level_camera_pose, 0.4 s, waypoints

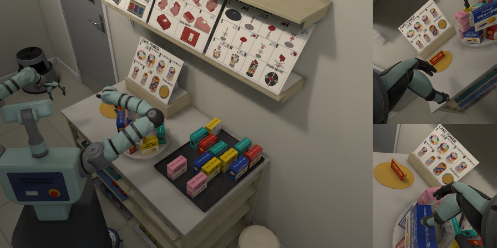R -356 1162 1343, -13 99 9, 52 -1 85, 60, tips 13 3 105, 18 76 105, 3 76 105. L -736 1162 1442, 13 98 -14, -75 0 -67, 61, tips 12 -3 104, 18 -76 105, 3 -76 105. Base. Camera 1417, 1 69 72, 100 -1 0
R411791586487599509552499585060t500500500i500500500m500500500 L316791611513598486425500433061t500500500i500500500m500500500 B500500500

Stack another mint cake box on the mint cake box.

R439791578489598518582499557061 Lt500501500
